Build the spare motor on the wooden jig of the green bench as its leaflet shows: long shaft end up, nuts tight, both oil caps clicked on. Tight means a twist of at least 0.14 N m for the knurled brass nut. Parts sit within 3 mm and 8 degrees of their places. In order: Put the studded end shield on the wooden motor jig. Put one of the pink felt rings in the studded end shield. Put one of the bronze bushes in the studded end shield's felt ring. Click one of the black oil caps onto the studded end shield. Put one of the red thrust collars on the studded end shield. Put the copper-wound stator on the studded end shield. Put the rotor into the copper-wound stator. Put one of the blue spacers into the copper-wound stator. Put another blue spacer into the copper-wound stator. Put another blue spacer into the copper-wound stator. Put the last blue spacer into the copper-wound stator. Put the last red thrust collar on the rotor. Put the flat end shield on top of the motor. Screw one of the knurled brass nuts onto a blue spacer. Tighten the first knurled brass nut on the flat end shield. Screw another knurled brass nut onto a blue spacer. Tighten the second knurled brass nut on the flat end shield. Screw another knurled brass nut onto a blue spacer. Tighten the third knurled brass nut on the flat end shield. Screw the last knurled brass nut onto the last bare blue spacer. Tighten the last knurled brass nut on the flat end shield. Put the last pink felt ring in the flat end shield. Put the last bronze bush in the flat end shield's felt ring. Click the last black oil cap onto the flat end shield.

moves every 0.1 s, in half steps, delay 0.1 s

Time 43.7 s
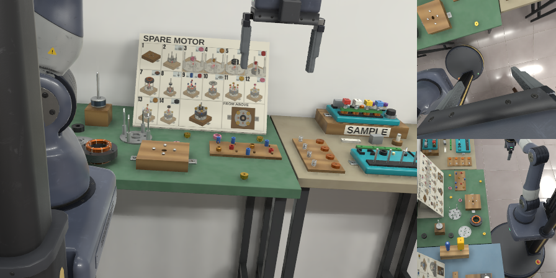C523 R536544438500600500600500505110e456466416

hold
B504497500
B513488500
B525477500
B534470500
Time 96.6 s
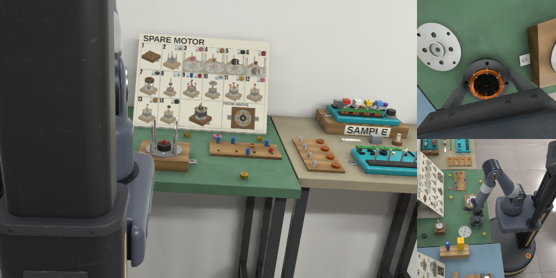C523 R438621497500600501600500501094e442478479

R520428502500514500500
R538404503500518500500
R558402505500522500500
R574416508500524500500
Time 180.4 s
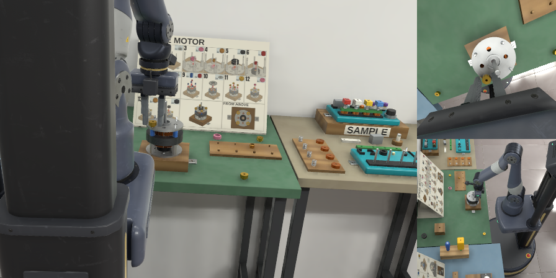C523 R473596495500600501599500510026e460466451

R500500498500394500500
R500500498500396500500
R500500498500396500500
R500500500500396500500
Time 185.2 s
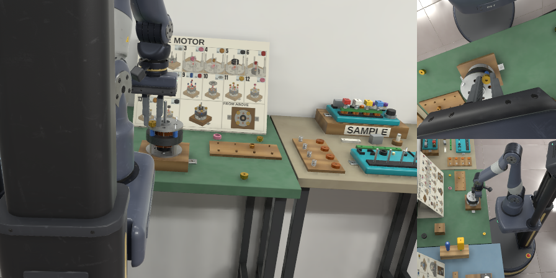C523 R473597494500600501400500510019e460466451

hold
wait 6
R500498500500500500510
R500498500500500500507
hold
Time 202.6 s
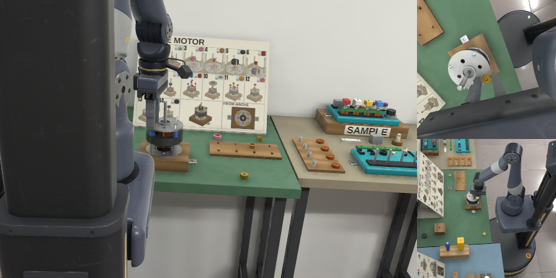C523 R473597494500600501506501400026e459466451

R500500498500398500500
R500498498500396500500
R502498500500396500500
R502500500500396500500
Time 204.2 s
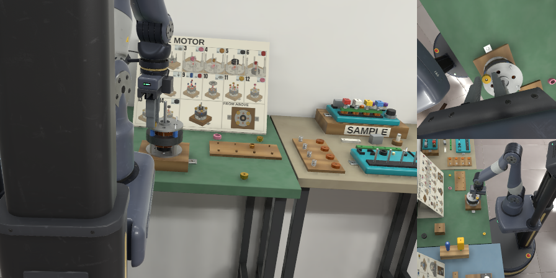C523 R473597494500600500495500600026e460466451

R500498500500396498500
R500500500500410498500
R500500500500448500500
hold
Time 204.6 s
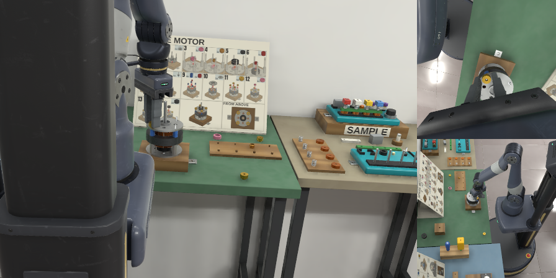C523 R473597494501600500438500579026e459466451

R502500500500498500500
hold
R500500500500500500474
hold
hold
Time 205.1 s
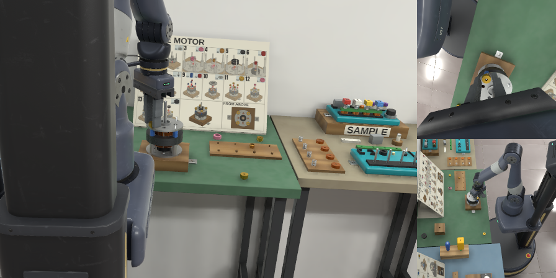C523 R473597494501600500438500578020e459466451

hold
R500500498500514500500
R500500498500552500500
R500500500500586500500
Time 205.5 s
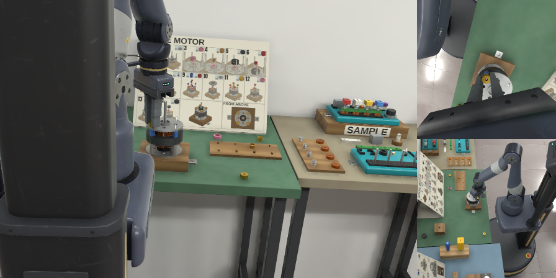C523 R473597494501600500445500584019e459466451

R500500500500600500500
R500500500502604500500
R500500500502604500500
R500500500500604500500
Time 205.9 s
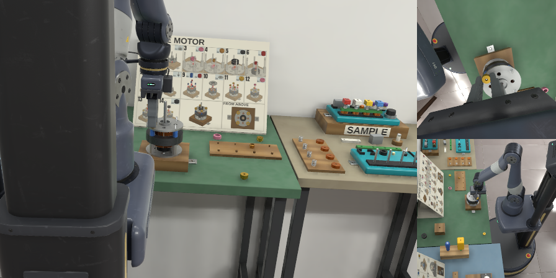C523 R473597494500600500517499598019e459466451

R500500498500604500500
R500500498500604500500
R500500498500606500500
R500498500500604500500
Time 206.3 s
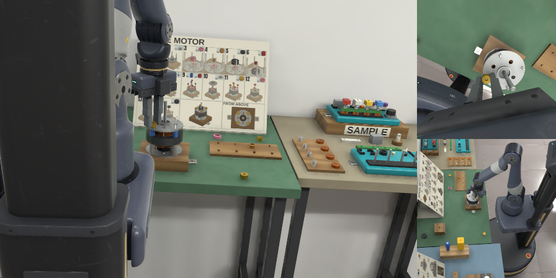C523 R473597494500600500582499557019e460466451

R500500500500602500500
R500500500500604500500
R500500500502606500500
R500500500502602500500
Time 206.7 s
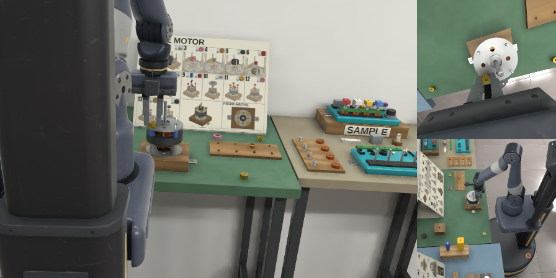C523 R473597494500600500599500483019e460466451

R500500498500604500500
R500500498500604500500
R500500498500604500500
R500500500500606502500
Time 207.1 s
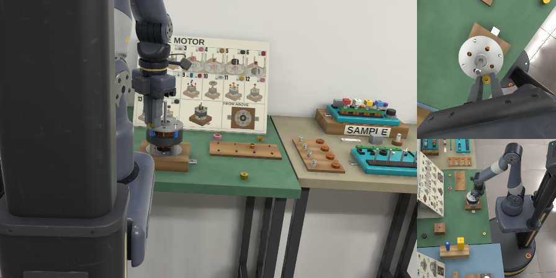C523 R473597494501600501558500419019e459466451

R500500500500604502500
R502500500500604500500
R502500498500604498500
R500500498500606500500
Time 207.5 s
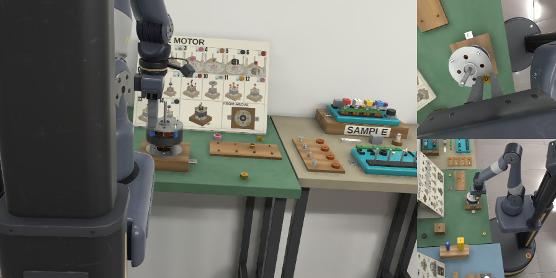C523 R473597494500600500485500401018e460466451

R500500498500608500500
R500500498500594500500
R500500498500552500500
R500500498500518500500
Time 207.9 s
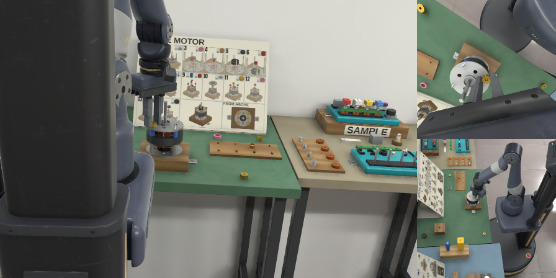C523 R473597494500600501425501434019e460466451

hold
hold
hold
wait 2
R500498500500536500500
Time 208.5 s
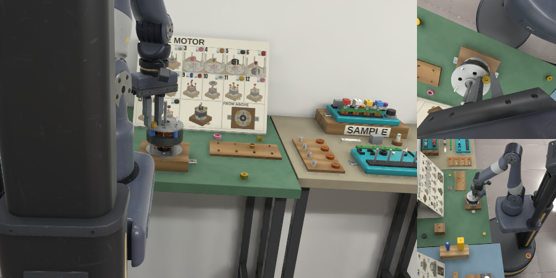C523 R473597494500600501423501437018e460466451

R500498500500574500500
R500500500500590500500
R500500500500584500500
R500500500500554500500
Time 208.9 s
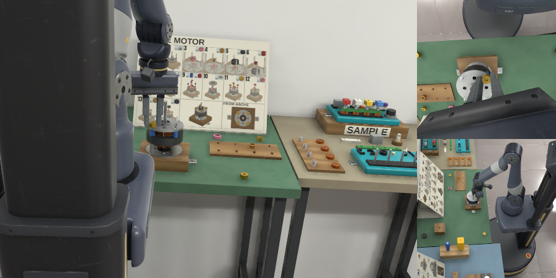C523 R473597494500600500401500490019e460466451

R500500500500520500500
hold
hold
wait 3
R500500498500500500510
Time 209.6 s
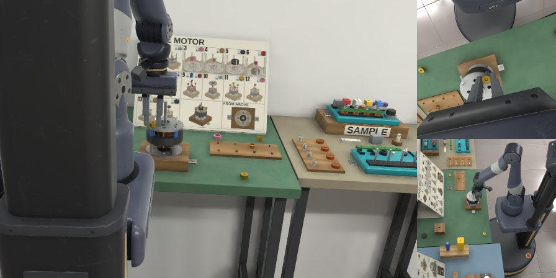C523 R473597494500600500400500499019e460466451

R500500498500500500507
hold
hold
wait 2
R504480501500488500500
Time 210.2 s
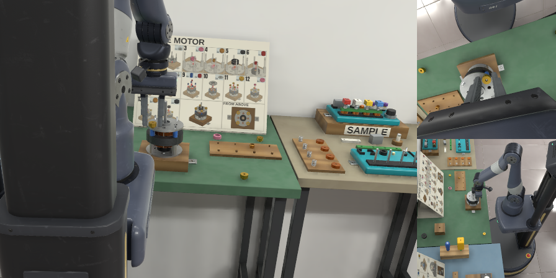C523 R473597494500600500400500499026e460466451

R510464500500470500500
R532468494500444500500
R555482488500422500505
R569498489500412500500
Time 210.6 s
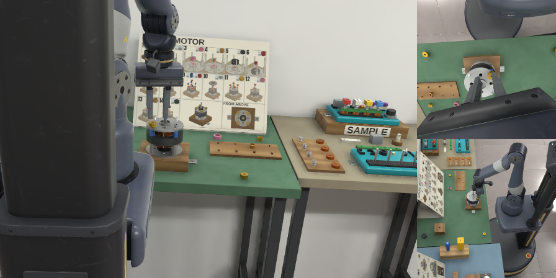C523 R480591493500600501408501461026e459465445

R574510487500406500500
R576518488500404500500
R576518488500406498500
R576516486498404498500
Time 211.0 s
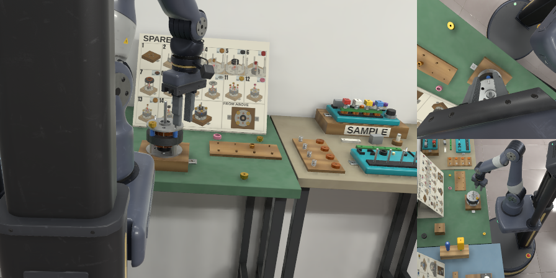C523 R496594490500600501455501411031e466466449

R576516486498404498500
R574518487500406498500
R574518487500404500500
R572522487500404500500
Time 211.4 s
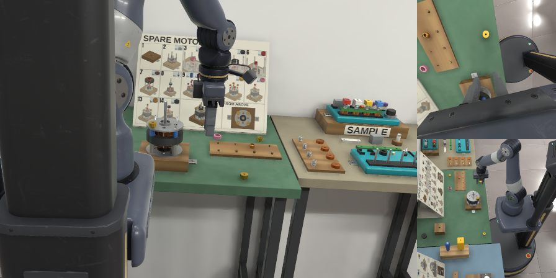C523 R513598486500600501526501403031e477469453

R569528489500406498500
R565536488500406498500
R559542489498406498500
R550554491498404498500
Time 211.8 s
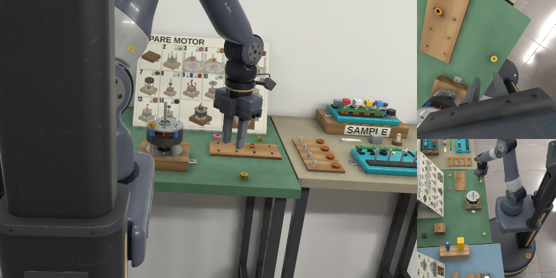C523 R527605484500600500583500444031e489475457

R536560494500408498500
R521556498500424500500
R509544498500444500500
R500522498500470498500
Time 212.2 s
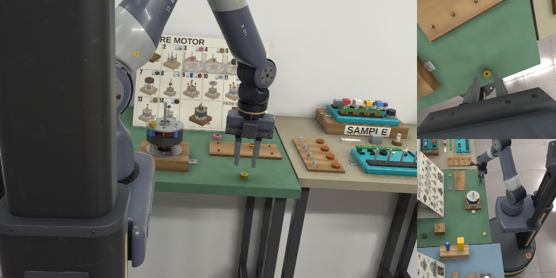C523 R532617483500600500600500497031e500483462

R498506500500490498500
hold
hold
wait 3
R500510498
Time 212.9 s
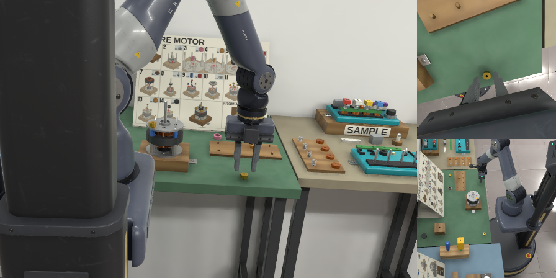C523 R532618483500600500600500502031e500483462

R500520498
R500520498
R500516498
R500510500
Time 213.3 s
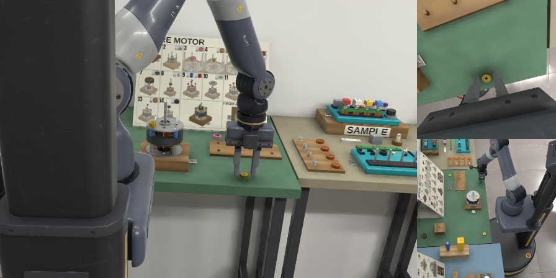C523 R532622482500600500600500502031e503486464

hold
hold
R498498500500500500469
hold
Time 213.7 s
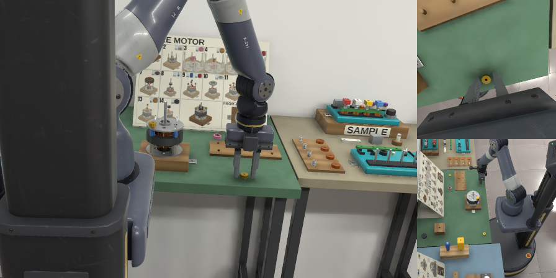C523 R532623482500600500600500502031e504486464

hold
hold
hold
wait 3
R498482500500488500500
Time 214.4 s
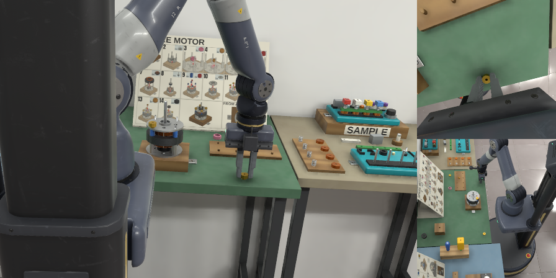C523 R532623482500600500600500502018e503486464

R494464501500472500500
R480450510500448500500
R461446521500424500500
R448452527500414500500
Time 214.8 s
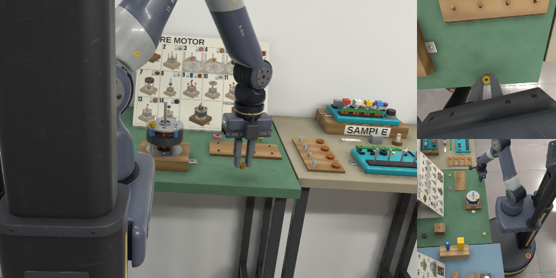C523 R528613485501600500592499538018e495480462

R441458532500410500500
R439462533500410502500
R441464532500412502500
R439464533500410500500
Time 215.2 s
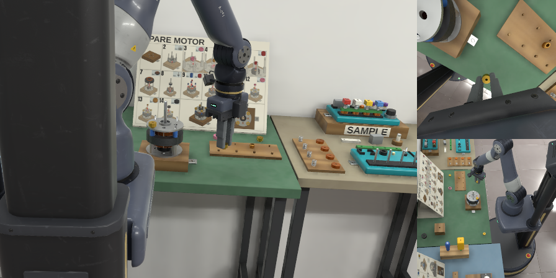C523 R515604492500600500548500588018e483474461

R439464533502412500500
R439464533502412502500
R439464533500410502500
R439464533500412500500
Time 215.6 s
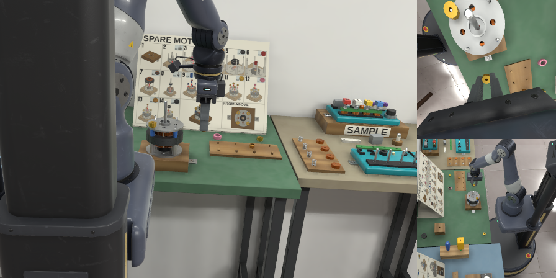C523 R502597500501600500482500598018e472470459

R439464531500412500500
R442470530500416502500
R448478529500424502500
R466498520502446502500
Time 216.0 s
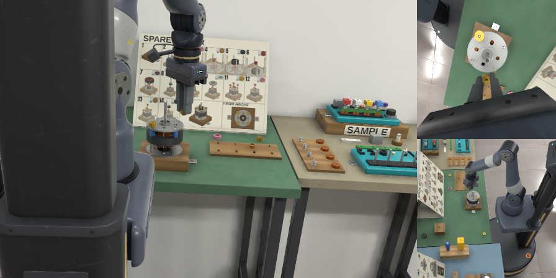C523 R489590507501600500428501569018e465468456

R484514509502466502500
R496514501500484500500
hold
R500500500
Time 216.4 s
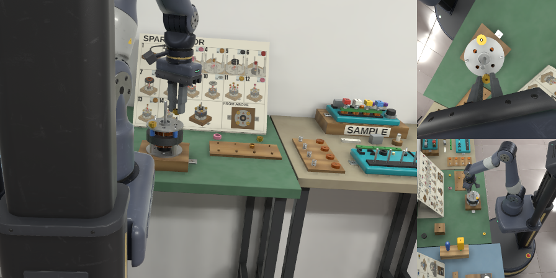C523 R487592508501600500417500556018e465469458

hold
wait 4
R502506498
R503514496
R503518496
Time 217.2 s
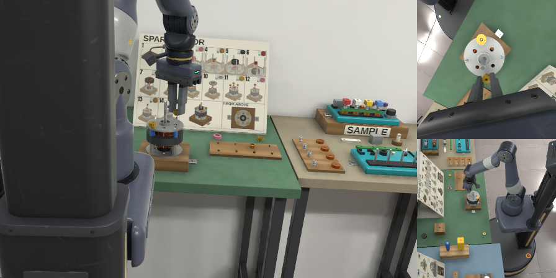C523 R487594508501600500418500557018e466469459

R502516498
R500510498
hold
hold
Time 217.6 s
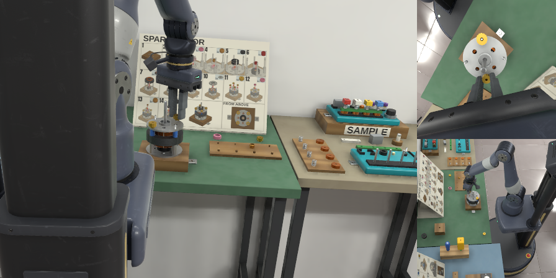C523 R488596508500600500418500557018e466470461

R500502498500544500500
R500502498500588500500
R500502498500602500500
R500502498500604500500
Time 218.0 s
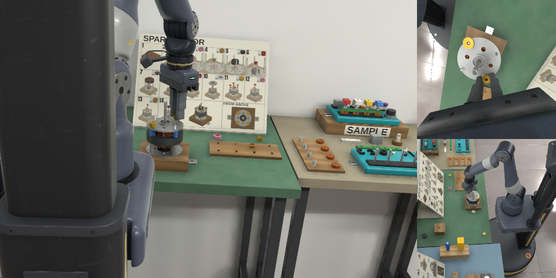C523 R488596508500600500456500590018e466470461

R500502498500604500500
R500502498500606500500
R500502498500606500500
R500502498500606500500
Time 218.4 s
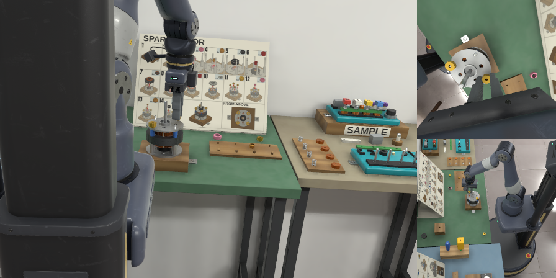C523 R488596508500600500532500595018e466470461

R500502498500606500500
R500502498500608500500
R500502498500606500500
R500502498500606500500
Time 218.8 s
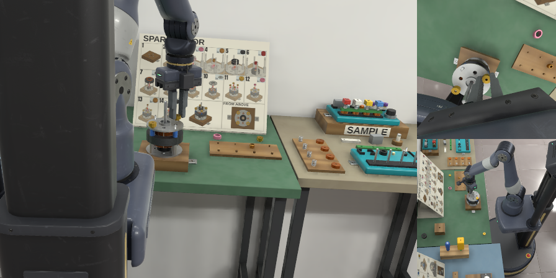C523 R488596508500600500590500544018e466470461

R500502498500606500500
R500502498500606500500
R500502498500606500500
R500502498500606500500
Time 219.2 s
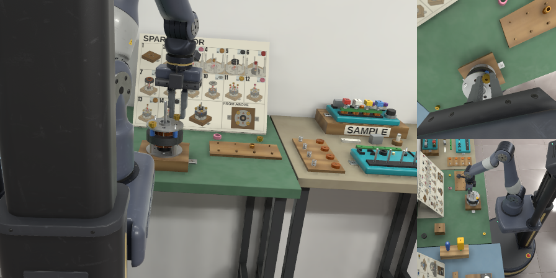C523 R488596508500600500595500467018e466470461

R500502498500606500500
R500502498500606500500
R500502498500604500500
R500502498500606500500
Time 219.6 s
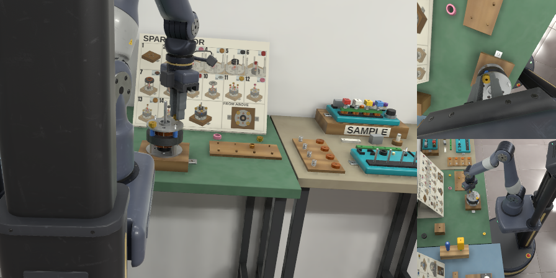C523 R488596508500600501544500410018e466470461

R500502498500606500500
R500502498500606500500
R500502498500606500500
R500502500500606500500
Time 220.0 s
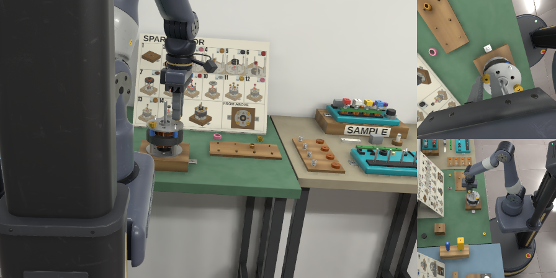C523 R488596508500600501467501405018e466470461

R500502500500606500500
R500502498500606500500
R500502498500608500500
R500502500500606500500
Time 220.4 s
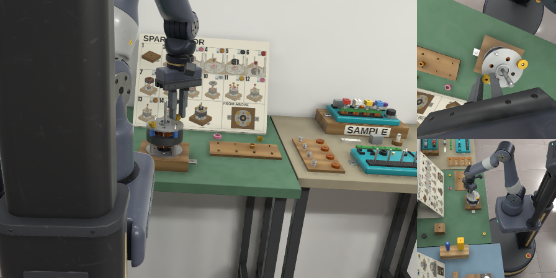C523 R488596508500600500410500456018e466470461

R500502500500606500500
R500502498500598500500
R500502498500562500500
R500502498500524500500
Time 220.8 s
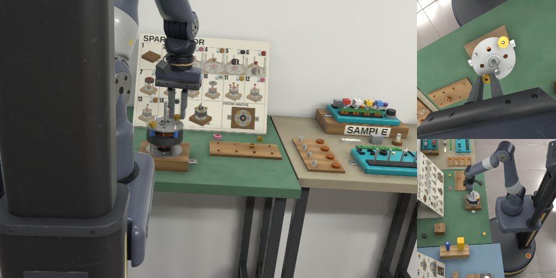C523 R488596508500600500402500518018e466470461

hold
hold
R500502498500500500510
R500502498500500500508
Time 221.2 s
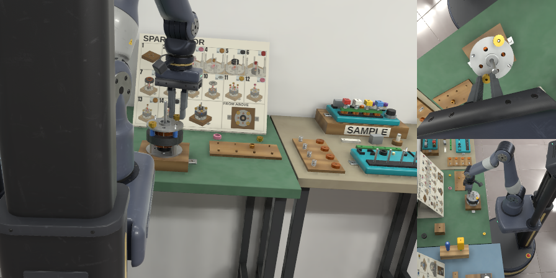C523 R488596508500600500402500522024e466470461

R500500500
hold
R500500500500478500500
R500500500500436500500
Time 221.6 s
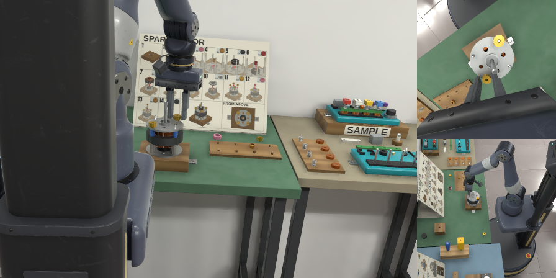C523 R488596508500600500401500516026e467470461

R500500500500406500500
R500498500500396500500
R500500498500394500500
R500500498500396500500
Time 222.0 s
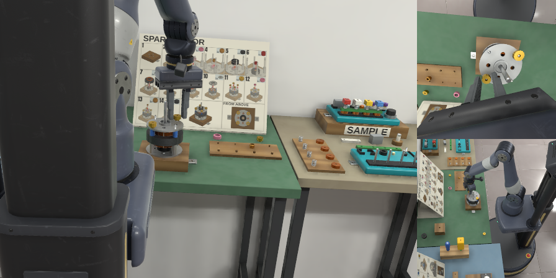C523 R488596508500600500417501445026e466470461

R500500498500396500500
R500500500500396500500
R500500500500396500500
R500500500500396500500
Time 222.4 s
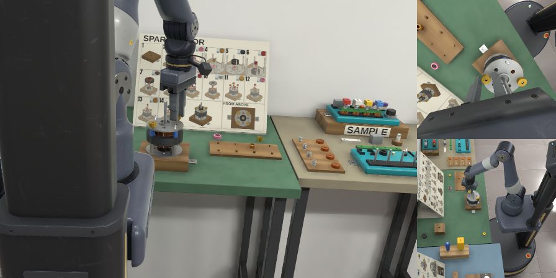C523 R488597508501600500480501402026e467470461

R500498500500396500500
R500500498500396500500
R500500498500396500500
R500500500500398500500
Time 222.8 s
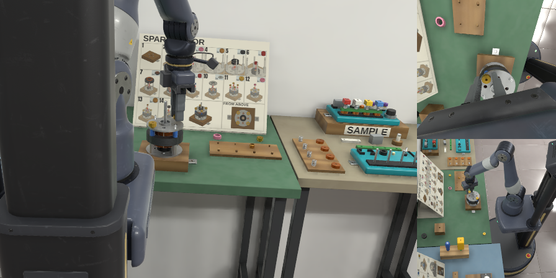C523 R488597508500600501555500416026e467470461

R500500500500396500500
R500500500500394500500
R500500498500396500500
R500498498500396500500
